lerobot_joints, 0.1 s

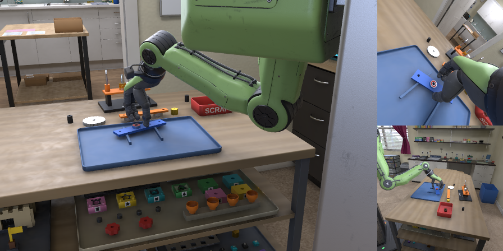R joints 5 18 110 -82 22, 494 -288 901, -3 -7 -100, 94 -34 0, 43, tips 15 18 124, 23 76 126, 7 76 125, -10 40 66. Torso joints 785. Base. Camera -135 445 1245, 51 -78 -36, -84 -54 -1
{"j1.pos": 4.6, "j2.pos": 17.6, "j3.pos": 110.3, "j4.pos": -81.7, "j5.pos": 22.5, "grip.pos": 45, "thumb_x.pos": 15.0, "thumb_y.pos": 17.6, "thumb_z.pos": 124.4, "index_x.pos": 23.4, "index_y.pos": 76.3, "index_z.pos": 125.9, "middle_x.pos": 6.7, "middle_y.pos": 75.7, "middle_z.pos": 125.4, "ring_x.pos": -9.9, "ring_y.pos": 40.5, "ring_z.pos": 66.1, "t1.pos": 784.9, "forward.pos": 0.0, "left.pos": 0.0, "turn_left.pos": 0.0}

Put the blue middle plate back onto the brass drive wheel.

{"j1.pos": 3.9, "j2.pos": 17.3, "j3.pos": 108.4, "j4.pos": -79.0, "j5.pos": 22.1, "grip.pos": 38, "thumb_x.pos": 15.0, "thumb_y.pos": 23.6, "thumb_z.pos": 124.4, "index_x.pos": 23.4, "index_y.pos": 70.3, "index_z.pos": 125.9, "middle_x.pos": 6.7, "middle_y.pos": 71.7, "middle_z.pos": 125.4, "ring_x.pos": -9.9, "ring_y.pos": 40.2, "ring_z.pos": 65.7, "t1.pos": 784.9, "forward.pos": -0.1, "left.pos": 0.0, "turn_left.pos": 0.0}
